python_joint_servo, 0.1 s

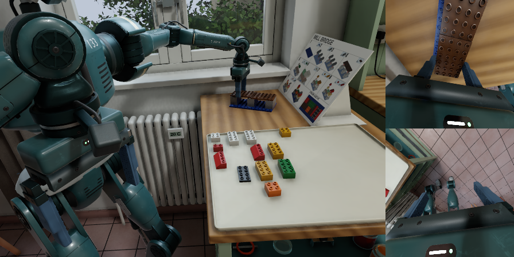R joints 77 44 -56 119 -86 116 -106, 376 -179 1076, 0 0 -100, 0 -100 0, 110. L joints 92 106 -105 77 -88 77 -27, 224 695 911, 0 0 -100, 6 -100 0, 63. Torso joints 417. Base. Camera 636 -314 1315, -50 73 -47, 84 53 -9
right.servo_j([1.348, 0.763, -0.985, 2.083, -1.501, 2.023, -1.853])
right.gripper.move(0.110)
left.servo_j([1.608, 1.856, -1.836, 1.336, -1.528, 1.349, -0.467])
left.gripper.move(0.063)
torso.move(0.417)
base.move(0.000, 0.000, 0.000)

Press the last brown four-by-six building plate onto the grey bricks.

right.servo_j([1.353, 0.749, -0.991, 2.073, -1.504, 2.028, -1.848])
left.servo_j([1.591, 1.824, -1.906, 1.297, -1.488, 1.274, -0.482])
left.gripper.move(0.053)
